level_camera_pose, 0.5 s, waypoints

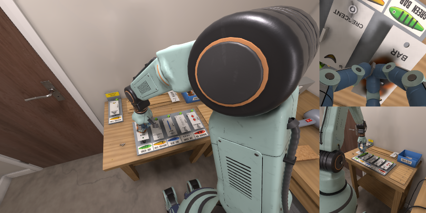R -81 552 323, 0 100 0, -96 0 -27, 1, tips 0 -11 146, 6 4 145, -6 4 145. Base. Head -16 50. Camera 621, 0 77 64, 100 0 0
R480638331500600500404500473001t500500500i500500500m500500500 B500500500 E500500

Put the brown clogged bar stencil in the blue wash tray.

R486628337500600500404500473000t500514493i489489492m510489492 E499499
